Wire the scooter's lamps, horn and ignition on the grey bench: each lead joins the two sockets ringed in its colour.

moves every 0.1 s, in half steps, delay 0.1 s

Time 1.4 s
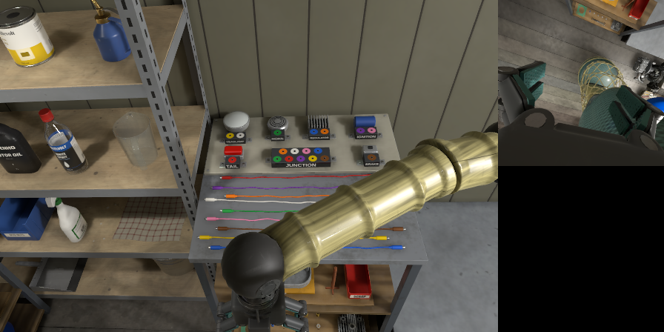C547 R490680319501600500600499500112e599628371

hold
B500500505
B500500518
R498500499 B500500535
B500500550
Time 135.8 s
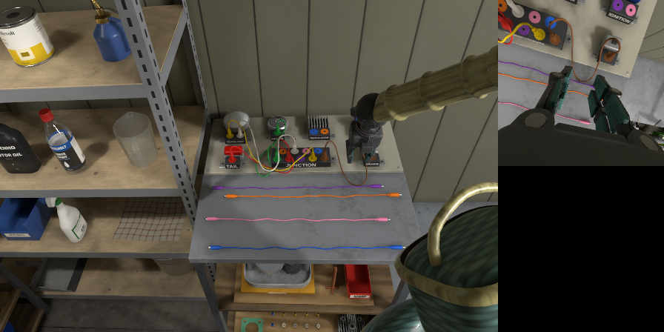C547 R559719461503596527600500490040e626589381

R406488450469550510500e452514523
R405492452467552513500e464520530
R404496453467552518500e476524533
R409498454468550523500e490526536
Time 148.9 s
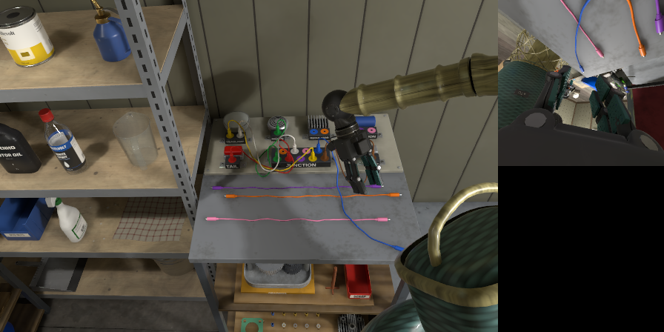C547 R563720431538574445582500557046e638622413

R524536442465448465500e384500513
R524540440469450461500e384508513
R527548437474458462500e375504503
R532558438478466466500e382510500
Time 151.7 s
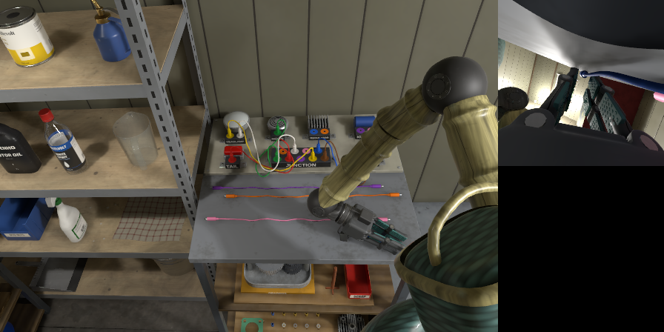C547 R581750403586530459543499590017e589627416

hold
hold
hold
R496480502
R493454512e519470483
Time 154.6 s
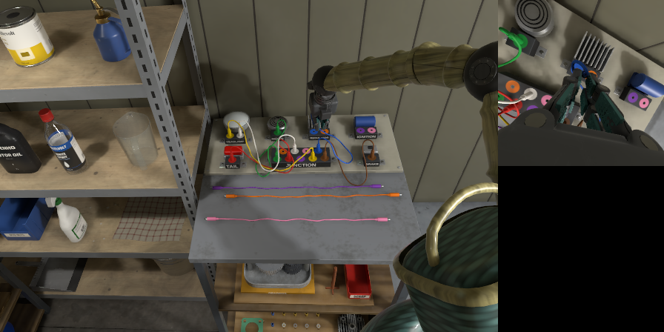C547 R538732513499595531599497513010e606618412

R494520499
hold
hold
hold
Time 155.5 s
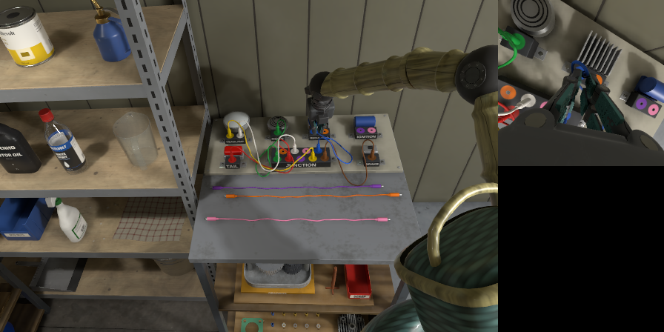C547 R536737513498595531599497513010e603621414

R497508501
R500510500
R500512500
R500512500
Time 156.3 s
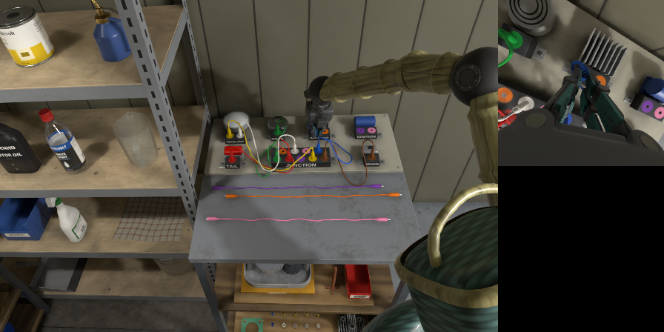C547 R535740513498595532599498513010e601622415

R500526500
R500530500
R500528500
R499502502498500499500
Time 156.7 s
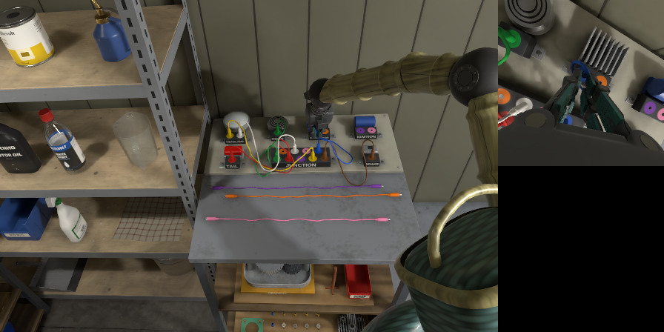C547 R535741513498594533599498513010e600622415

R500502500496500500500
hold
R500502500
hold
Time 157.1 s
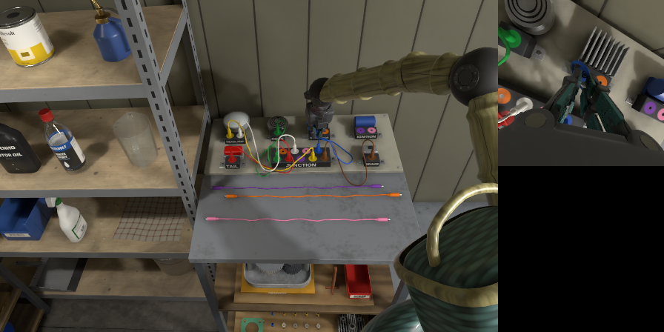C547 R535741513498595532599498513010e601622415

hold
R498500499498500499500
R498498499
hold
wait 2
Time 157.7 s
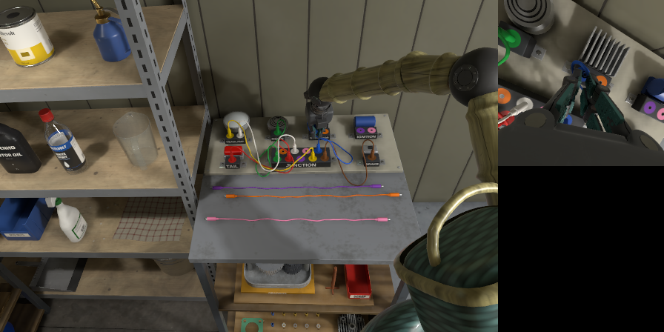C547 R535741513498595531599498513010e601623415

hold
R499496497
hold
hold
R500498500
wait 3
R498498499500500500510
R498492496500500500512
R496474491
R494454483500500500506
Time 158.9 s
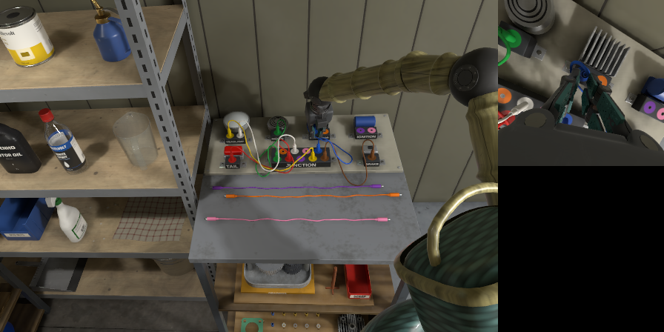C547 R535741513498595531599498513022e601622415

R478434462500502500500
R460422442497508501506
R443428427489522498500e465456456
R432446423479538500505e447476467
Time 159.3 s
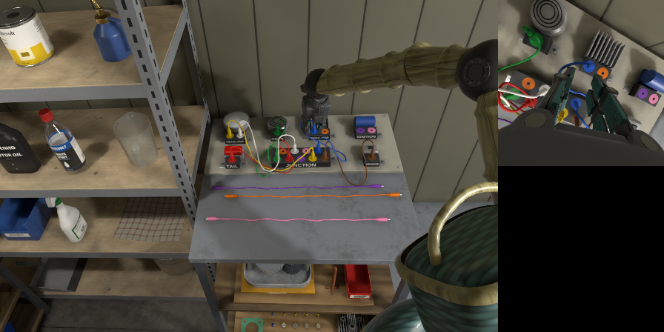C547 R531727505499595530599498510035e599613408

R427466427473550503500e439494478
R427476432469556505506e443506490
R427482434469556510500e458514501
R430488438467556513500e472518509
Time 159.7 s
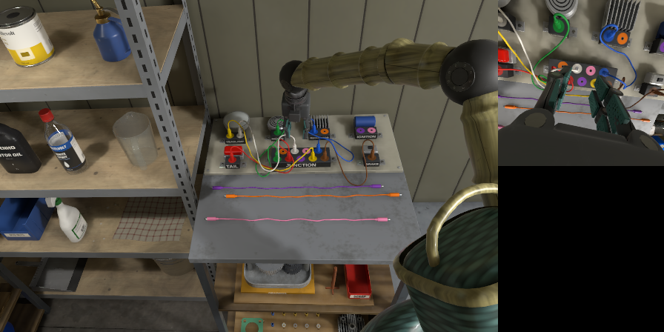C547 R515718489504599513597499476046e588610402

R432494442467556518500e487520514
R434496443466556522500e503516518
R436500444466554526500
R439504446467552532500
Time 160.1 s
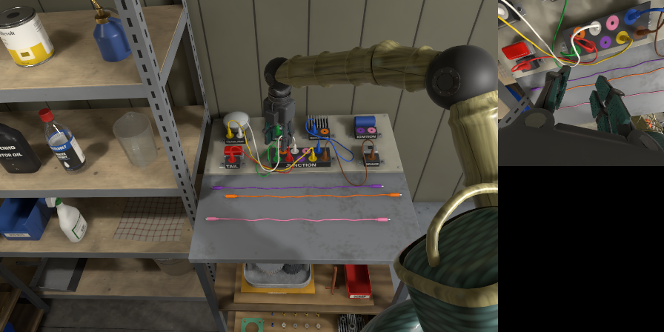C547 R500716476493599489579499439046e584613403

R440508444471552538500
R443510443473552542500
R445514443475548546500
R447520444479546548500
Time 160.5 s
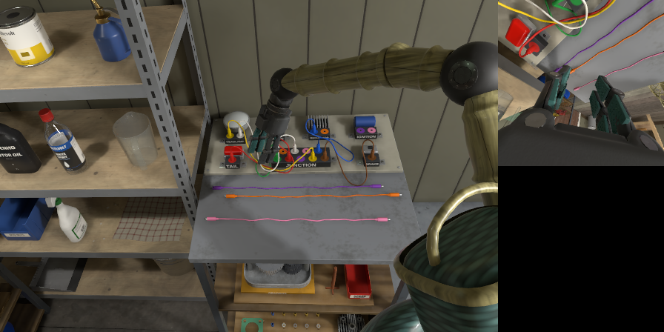C547 R487718464461589478550500413046e593613407

R448526442481544552500
R449526440486540552500
R460526449490532545500
R469526461495524536500
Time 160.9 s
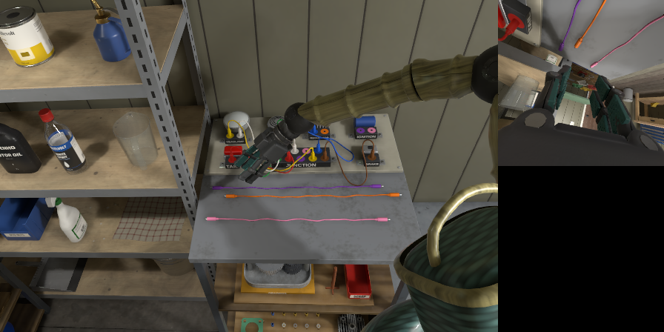C547 R475723450426566486519500402046e612623417

R472526465498522531500
R472528465497520529500
R471532467498516527500
R470536468499514525500
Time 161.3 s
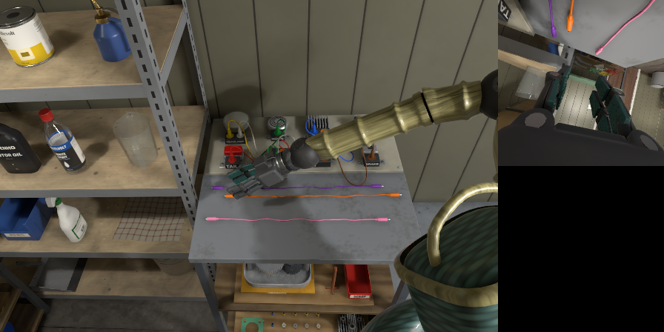C547 R468728441412547498503500400046e627648430

R470538468500512523500e519662539
R467544469502510517500
R462552471501506510500
R466550478
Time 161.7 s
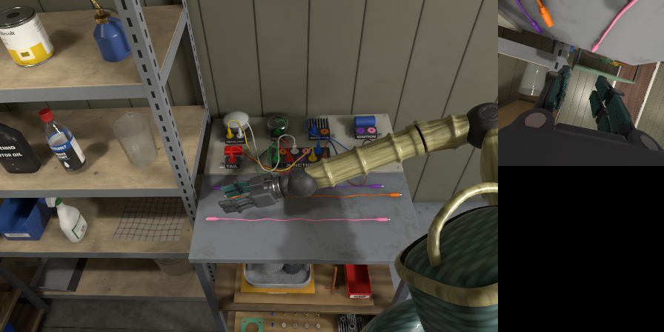C547 R461736434406533506494500400046e629678438

R478538490
R492522498
hold
R500502500
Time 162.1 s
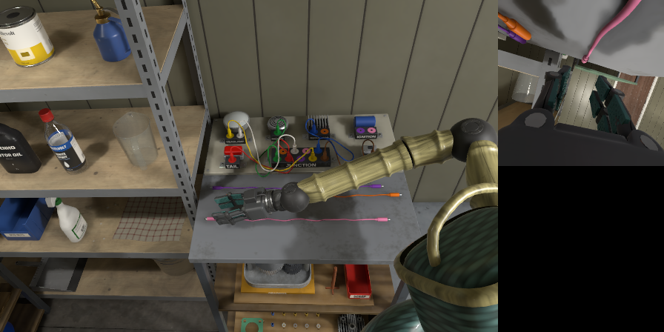C547 R456744431405531507493500400046e625690440

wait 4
R500500500
hold
hold
R489506503500500500476
R481510505
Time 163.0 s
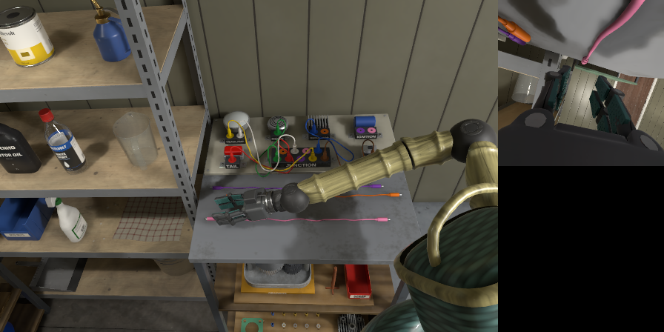C547 R456745431405531507493500400046e625690440

R478512506500498500500
R482512503
R489516503
R493520500
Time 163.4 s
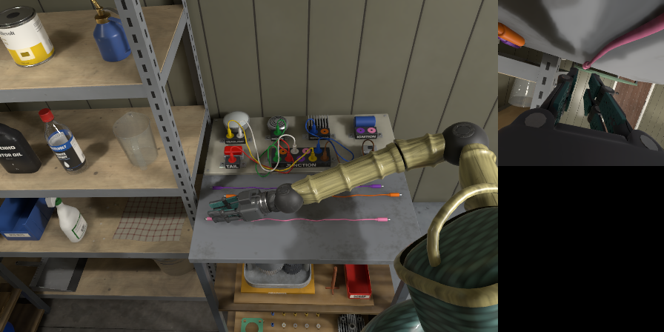C547 R452748433405531506494500400022e621693440

R494518499
R496512500
R498506499
R498504499
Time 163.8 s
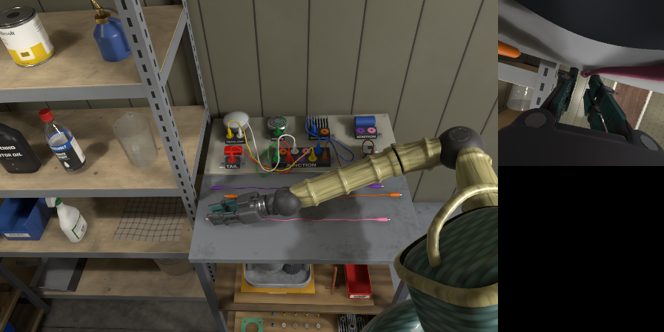C547 R451751433405531506494500400022e620697440

R498504499
hold
R498504499500500500478
hold
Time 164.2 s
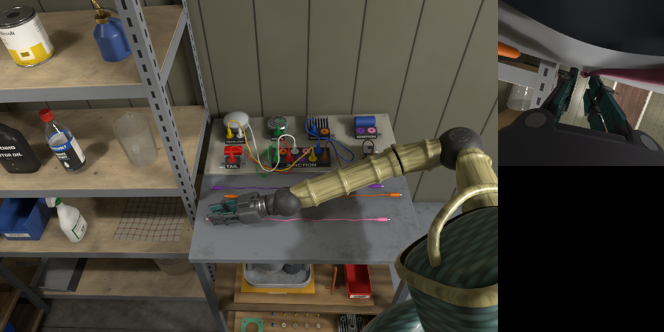C547 R451751433405531506494500400022e620697440

hold
hold
hold
hold
R505480503500500500500
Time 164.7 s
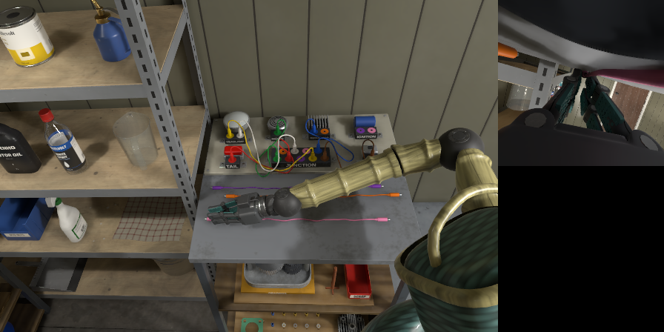C547 R451751432405530506494500400010e620698440

R512456507
R522436510500498493500
R530430515500494488500
R533432519498494483500
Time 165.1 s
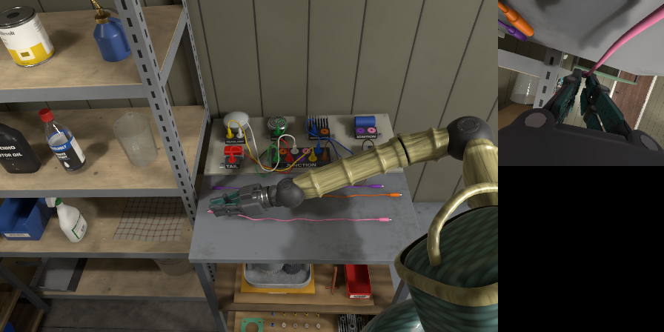C547 R454741434406533505495500400010e622687440

R529448522499492478500
R525462521500492477500
R523466520501492475500
R523468520501492475500
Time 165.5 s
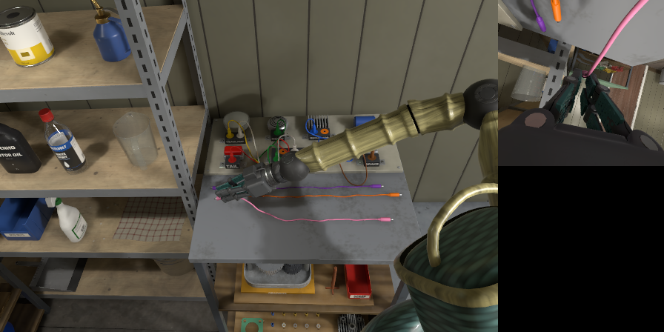C547 R460731439411546499501500400010e621654433

R527466525501488470500e447368432
R532468533502484464500e439378425
R540468539504482458500e431388420
R546470543508478451500e416402418
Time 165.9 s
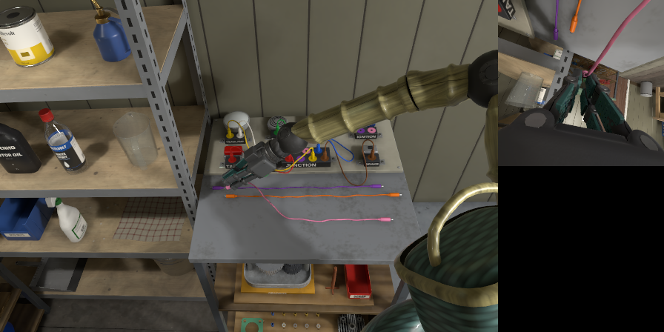C547 R468723446425565492511500401010e610626419

R555472548512474444500e403420420
R561478554515470442500e400444430
R564484556518466441500e402468445
R569492557522464443500e413486458
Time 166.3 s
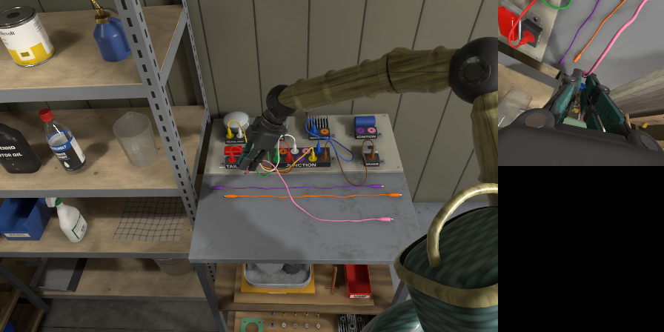C547 R480717457458590487531501405010e593609403

R572498556524462447500
R574506555526458452500
R578510557528456456500
R582520557529456462500
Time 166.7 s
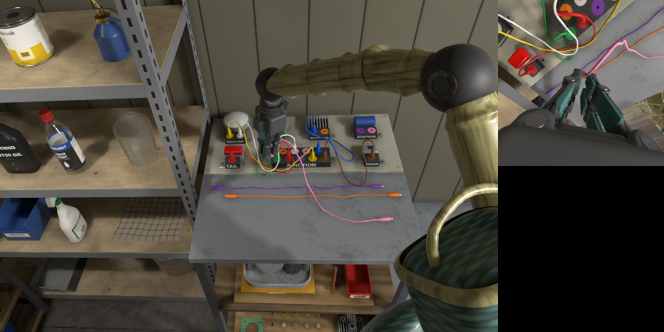C547 R497716469496600498558500418010e578607395

R583528560531456467500e482492483
R585538561529460475500
R583550560523464481500
R566560550514476487500
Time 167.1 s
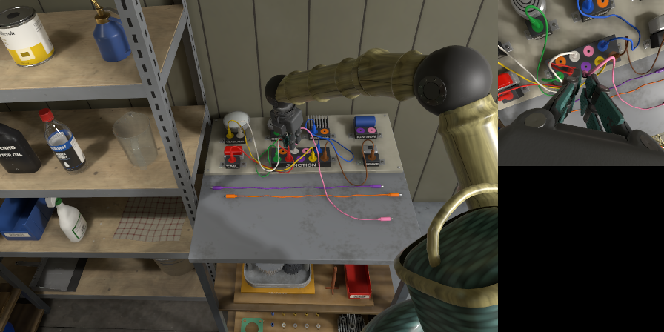C547 R515722483515597520580500439010e574605392

R545566538507488495500
R526556522e503524527
R511542509e502518520
R502522501
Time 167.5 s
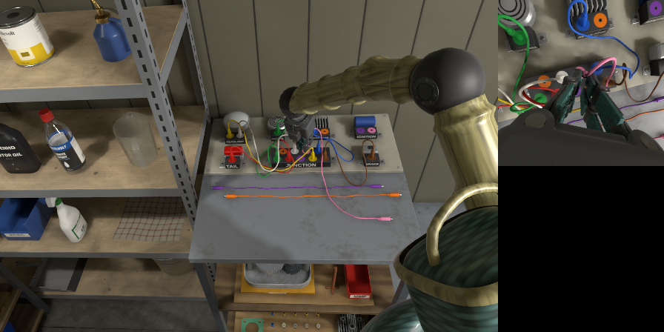C547 R524734490517595526584500446010e574609396

hold
hold
hold
hold
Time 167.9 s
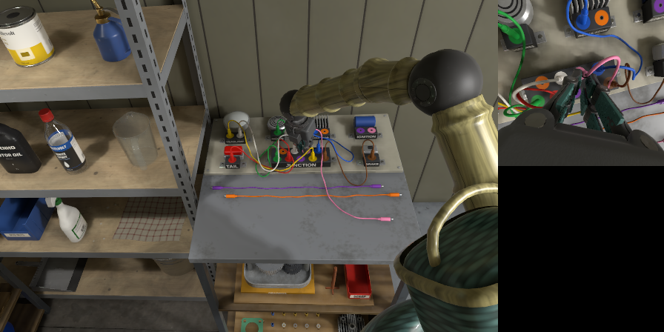C547 R524736490516595526584500446010e574610397

R498502499
R497506501
R494508503
R494510503
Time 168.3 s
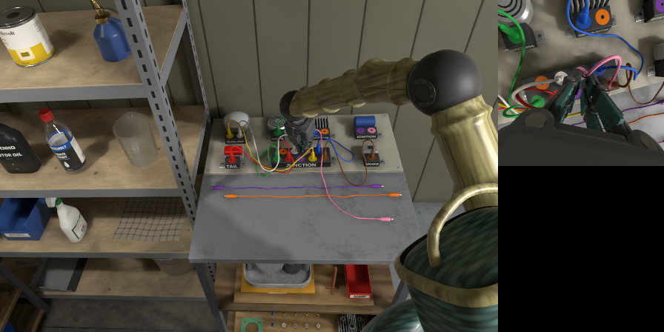C547 R524737490516595526584500446010e574611397

R497510501
R500510500500502500500
R500510500
R500512500
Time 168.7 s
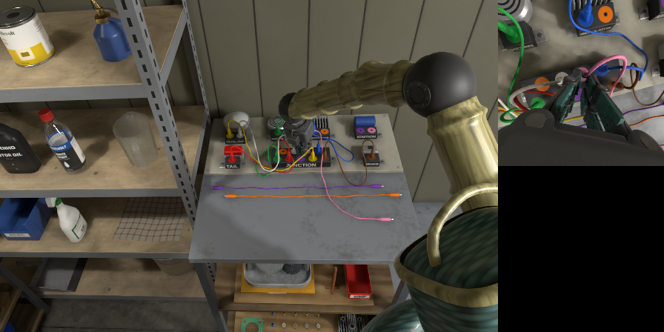C547 R523739491517595526584500446010e572612398

R501514498
R501516498
R500518500
R500520500
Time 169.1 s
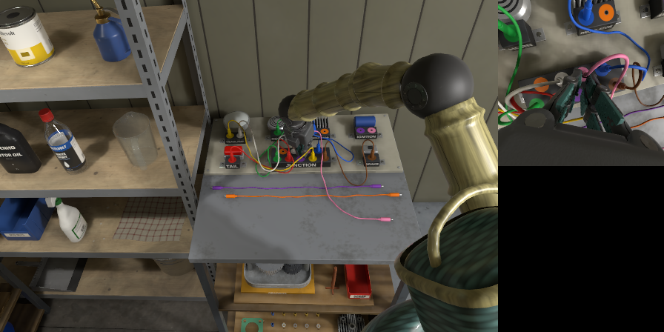C547 R523740490517595527584501446010e571613398

R500520500
R500524500
R500530500
R501502503497500501500
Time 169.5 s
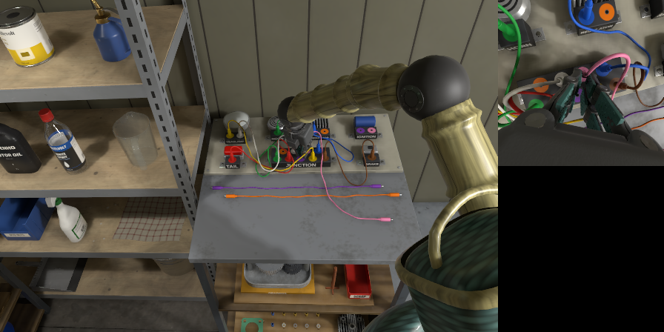C547 R523741490518594528584501446010e570613398

R502502501
hold
hold
hold
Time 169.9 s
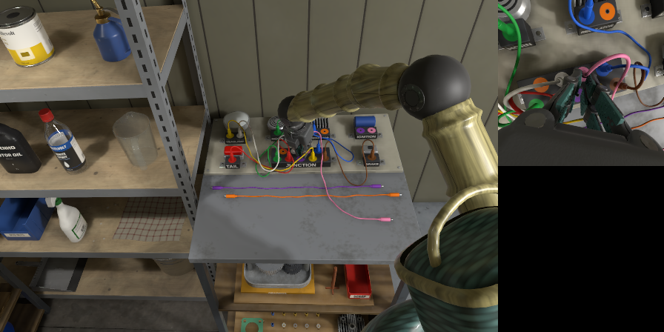C547 R523741490517595527584500446010e570613398

hold
R503500499497500501500
R503498499
hold
hold
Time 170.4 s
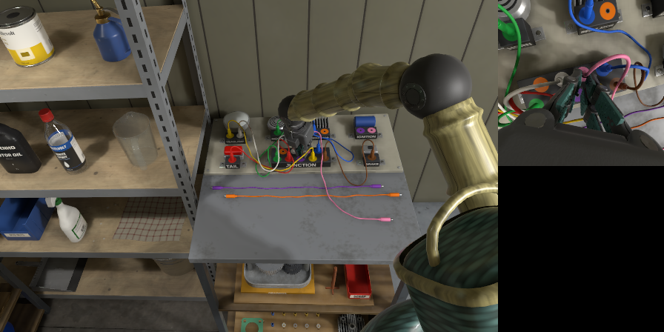C547 R523741491517595526584500446010e571613398

R500498500500500500500
hold
hold
hold
R500500500
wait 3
R501498498500500500510
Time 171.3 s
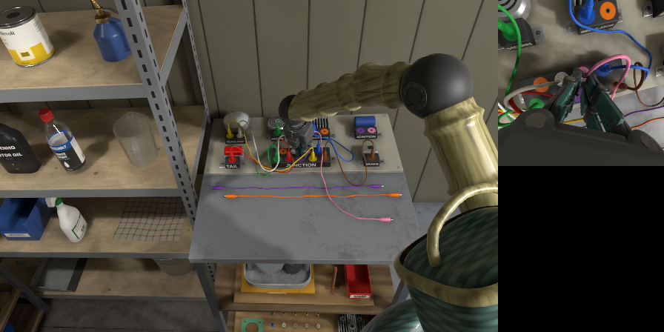C547 R523741491516595526584500446010e571613398

R501494498500500500512
R501476494
R499454486500500500506
R506428466500494500500
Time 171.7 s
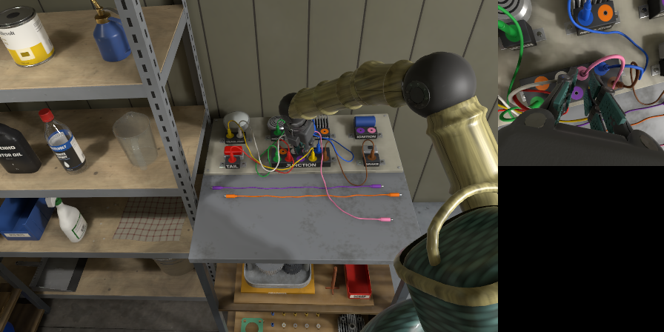C547 R523737490516595526584500446026e572612397

R518416446496486502505e556436456
R533424436488470505500e605440475
R543446435480452507506e642460499
R546468441474442508500e656486522
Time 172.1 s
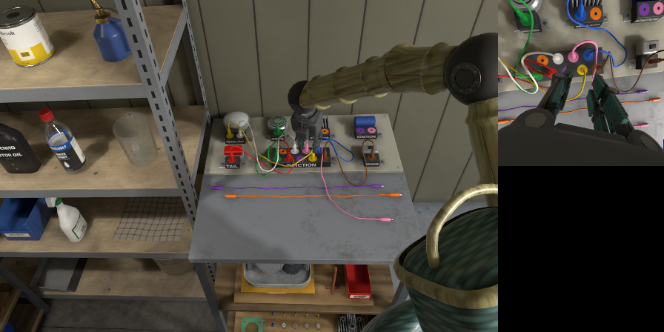C547 R528721478510597523592500461037e585599389

R546478446471438506505e653508536
R545484450468436502500e637528543
R546490453466438499500e614542546
R543494458464440495500
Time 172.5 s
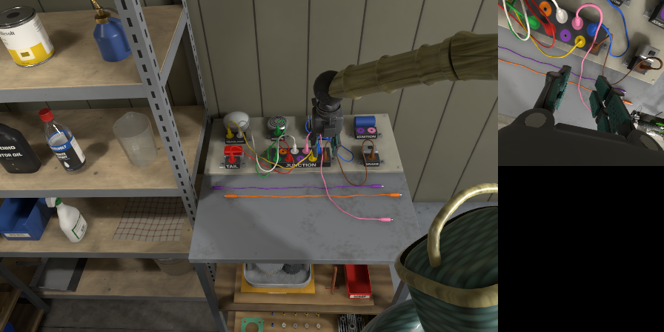C547 R538716466500600504600500507045e616599395

R539498460464440490500
R538502462462440485500
R538506462463440481500e500540539
R536510463463442476500e479536536
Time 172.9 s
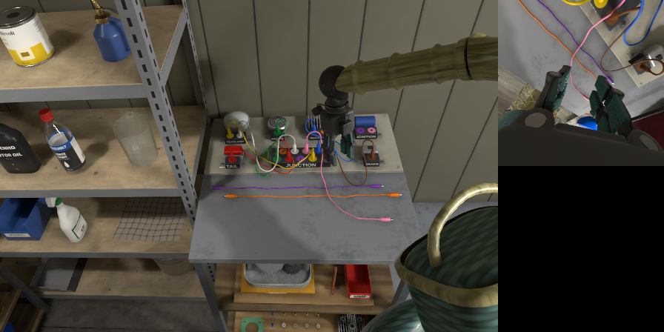C547 R547715457512597480587500550045e628608403

R534512462464444470500e457530530
R530516460466446464500e437522524
R528518461469448459500e426518519
R527524458472450456500e417516514
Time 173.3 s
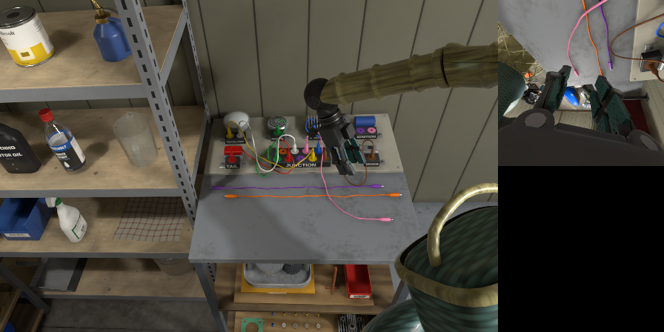C547 R554718449544584468559500581045e621614409

R526530455474452453500e411516510
R527536451479454448500e402518505
R528544449483456446500e399522503
R530554448488462449500e400528504
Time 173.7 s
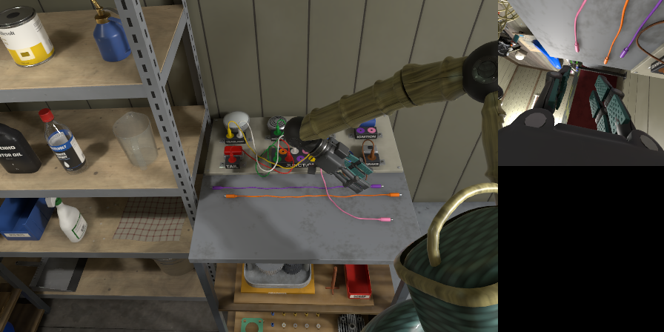C547 R561724439580556478527500596045e603617411

R535564448492470454500e405532505
R535568456497480470500e410520491
R531566467498492487500e416506477
R520548482e433498472
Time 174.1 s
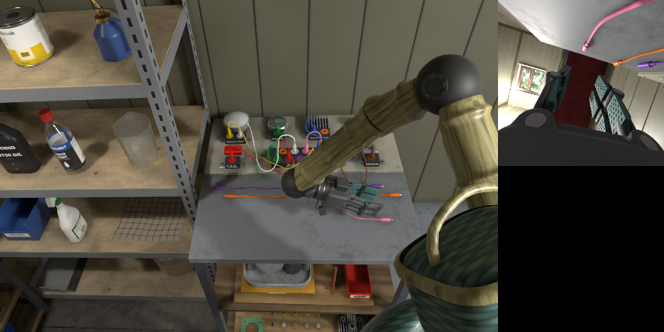C547 R568738429595531493508500600045e583622411

R511532493e463502488
R505516499
R503506499
hold
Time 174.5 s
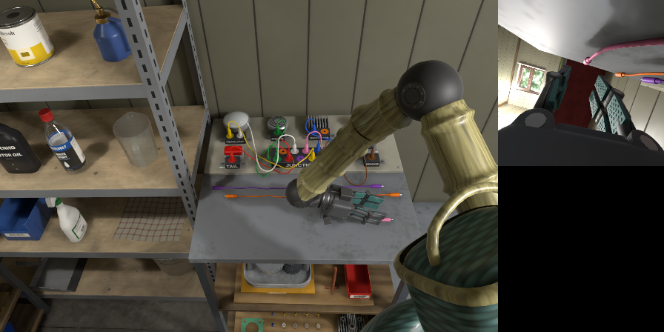C547 R571744427595531492508500600045e574622408

hold
R507504500500500500477
R516510500
R516512500500498500500
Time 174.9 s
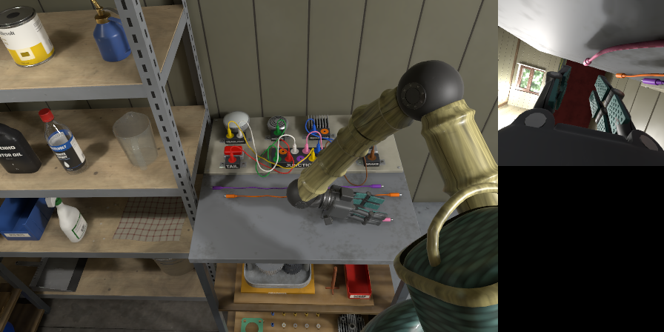C547 R572745427595531492508500600042e574623408

R512512500
R510514499
R507518500
R504518500
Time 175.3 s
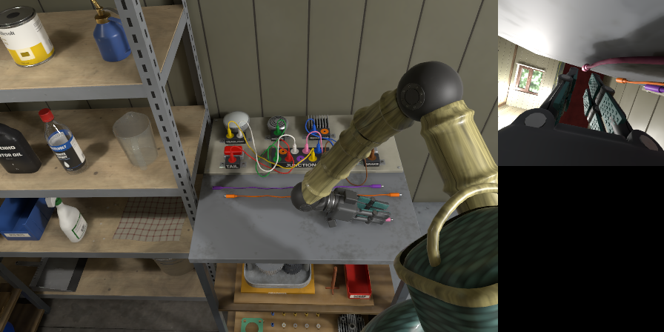C547 R574748427595531493507500600022e574624409

R503512499
R503506499
R503504499
hold
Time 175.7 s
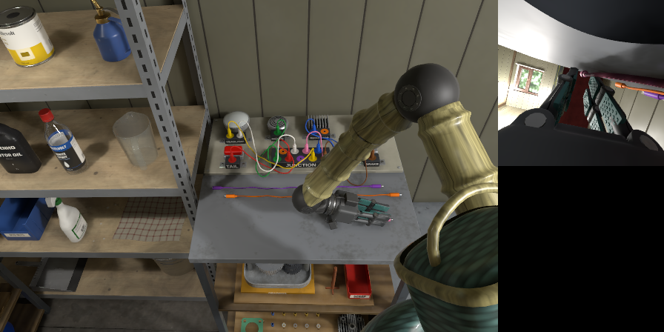C547 R575750427595531493507500600022e574626410

R500502500500500500478
hold
hold
hold
hold
